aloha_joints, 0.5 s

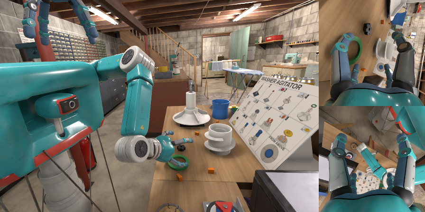R joints 119 36 -48 95 126 -115 11, 287 -48 444, 0 0 -100, 0 100 0, 126, tips 0 -73 123, 72 0 123, 0 72 123, -72 0 123. L joints 107 3 -123 79 87 -98 23, 478 137 66, 36 81 -47, -51 59 63, 109, tips 0 63 125, 59 0 126, 0 -59 127, -59 0 126. Torso joints 387. Base. Camera 588 -310 380, -34 89 -30, 94 33 -8
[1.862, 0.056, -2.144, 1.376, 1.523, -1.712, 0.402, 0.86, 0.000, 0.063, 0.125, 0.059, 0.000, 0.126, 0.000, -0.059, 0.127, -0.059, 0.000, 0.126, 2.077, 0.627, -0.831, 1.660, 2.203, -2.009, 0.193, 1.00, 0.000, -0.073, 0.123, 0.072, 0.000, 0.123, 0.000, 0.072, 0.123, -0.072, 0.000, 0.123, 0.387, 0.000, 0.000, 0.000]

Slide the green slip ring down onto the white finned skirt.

[1.832, 0.042, -2.157, 1.341, 1.507, -1.703, 0.397, 1.00, 0.000, 0.069, 0.124, 0.070, 0.000, 0.123, 0.000, -0.070, 0.124, -0.069, 0.000, 0.123, 2.077, 0.627, -0.831, 1.660, 2.204, -2.009, 0.193, 1.00, 0.000, -0.073, 0.123, 0.072, 0.000, 0.123, 0.000, 0.072, 0.123, -0.072, 0.000, 0.123, 0.387, 0.000, 0.000, 0.000]
